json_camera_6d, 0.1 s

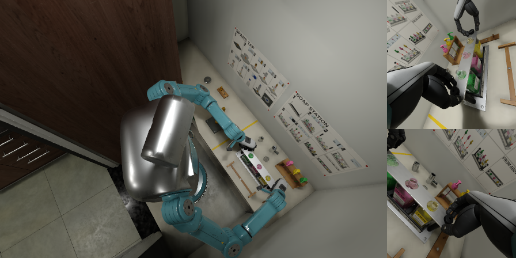R 452 320 1133, 4 33 94, 77 -61 18, 27, tips 16 26 124, 24 68 125, 7 68 125. L 310 111 1210, 5 36 93, -98 -16 12, 26, tips 15 -26 124, 24 -67 125, 6 -68 125. Base. Camera 2169, -2 -34 -94
{"right": {"position": [0.452, 0.320, 1.133], "rotation": [-0.640, -0.716, 0.278, 0.767, -0.615, 0.185], "gripper": 0.027, "thumb": [0.016, 0.026, 0.124], "index": [0.024, 0.068, 0.125], "middle": [0.007, 0.068, 0.125]}, "left": {"position": [0.310, 0.111, 1.210], "rotation": [-0.193, 0.920, -0.341, -0.980, -0.162, 0.116], "gripper": 0.026, "thumb": [0.015, -0.026, 0.124], "index": [0.024, -0.067, 0.125], "middle": [0.006, -0.068, 0.125]}, "base": [0.000, 0.000, 0.000]}

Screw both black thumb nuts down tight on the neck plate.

{"right": {"position": [0.454, 0.320, 1.132], "rotation": [-0.877, -0.445, 0.180, 0.479, -0.837, 0.264], "gripper": 0.027, "thumb": [0.015, 0.027, 0.124], "index": [0.024, 0.068, 0.125], "middle": [0.007, 0.068, 0.126]}, "left": {"position": [0.311, 0.112, 1.211], "rotation": [0.189, 0.921, -0.340, -0.980, 0.197, -0.013], "gripper": 0.026, "thumb": [0.015, -0.026, 0.124], "index": [0.024, -0.067, 0.125], "middle": [0.006, -0.068, 0.125]}, "base": [0.000, 0.000, 0.000]}
